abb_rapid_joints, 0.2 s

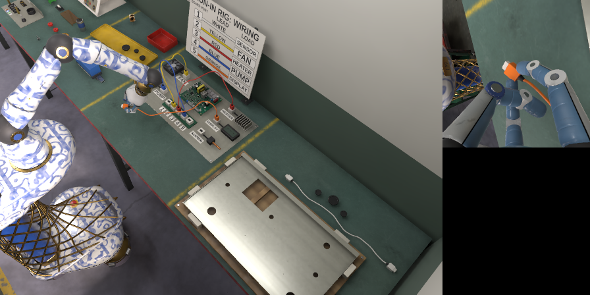R joints -3 49 -29 89 41 84 8, 483 -27 893, -31 49 -81, 54 -61 -58, 23, tips 0 29 102, 15 1 147, -15 1 147. Torso joints 522. Base. Camera 88 -1070 2118, 37 41 -83, 74 -67 0
MoveAbsJ [-2.7,48.9,-29.1,88.6,40.8,84.0,8.4], vmax, fine, tool0;
g_MoveTo 22.9;
Set_thumb [0.0,28.8,102.5];
Set_index [14.6,0.7,147.3];
Set_middle [-14.9,1.1,147.4];
Set_torso [522.4];
Set_base [0.0,0.0,0.0];

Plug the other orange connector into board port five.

MoveAbsJ [-2.2,41.4,-29.9,90.7,39.6,81.9,3.7], vmax, fine, tool0;
g_MoveTo 7.9;
Set_thumb [0.0,28.7,102.5];
Set_index [-2.5,-0.3,140.2];
Set_middle [2.0,-1.3,139.4];
Set_base [0.0,0.1,0.0];
